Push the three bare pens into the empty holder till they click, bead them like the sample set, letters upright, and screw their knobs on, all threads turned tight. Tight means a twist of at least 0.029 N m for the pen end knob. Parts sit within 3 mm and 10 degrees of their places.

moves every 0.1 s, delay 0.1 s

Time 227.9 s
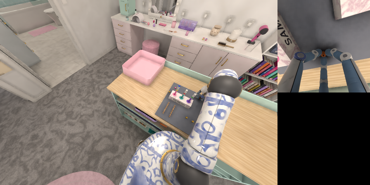C556 R628670352500600500481500598011t500486646i511506646m488507646e577568301

R477463498500496501500
R472459498500495501500i495497498
R470458497499494500500e475474485
R468457497499494500500
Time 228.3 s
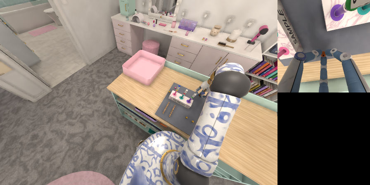C556 R621657351500600501476499597011t500486646i511506646m488507646e570558296

R467457498499494500500
R468458498500494501500
R467460498500494501500
R465465498499494500500
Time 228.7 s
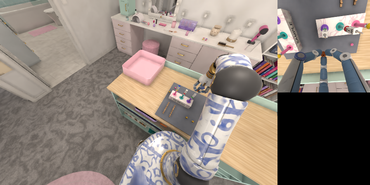C556 R606637350501600501467500594011t500486646i511506646m488507646e560547287

R464473497499495500500
R467483497499496501500
R472492498500496501500
R480499499
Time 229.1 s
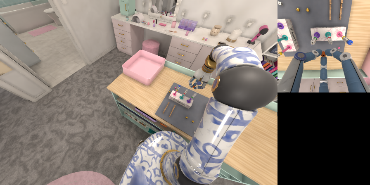C556 R591625349501600500460500591011t500486646i511506646m488507646e553540280

R487502500500498500500
R494503500
R498502500
R500501500
